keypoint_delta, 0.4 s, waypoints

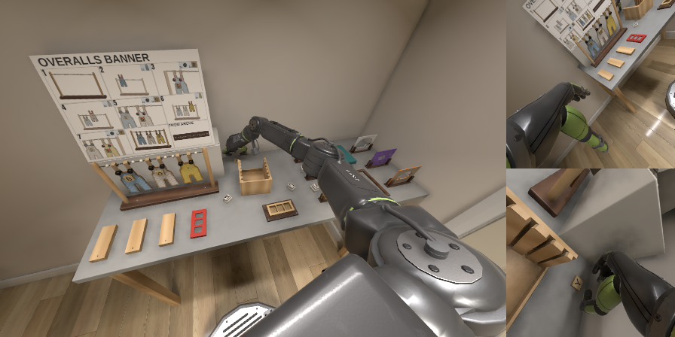R -82 524 635, -1 94 34, -100 1 -5, 21, tips 17 22 106, 17 72 108, 6 44 74, -10 40 66, -21 39 59. L -570 325 -54, 1 100 1, -11 1 -99, 96, tips 15 12 123, 21 -106 124, 4 -106 125, -13 -107 122, -28 -104 102. Base. Head -30 44. Camera 563, 0 70 72, 100 0 0

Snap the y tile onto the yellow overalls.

R501521499504499503495498502t500500500i500500500m500500500r500500500l500500500 L500500500 B500500500
